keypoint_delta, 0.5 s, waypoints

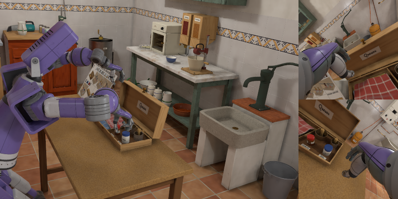R -85 713 1419, 0 100 0, 85 0 53, 44, tips 15 17 124, 24 76 126, 7 76 125, -10 40 66. L -151 590 1833, 15 98 11, -79 19 -58, 42, tips 15 -19 124, 21 -75 126, 4 -75 126, -12 -76 121. Base. Camera 877, 3 35 93, 100 -8 0

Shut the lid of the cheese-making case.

R548481380488499513510500486t500500500i500500500m500500500r500500500 L629486479512501508525490501t500500500i500500500m500500500r500500500
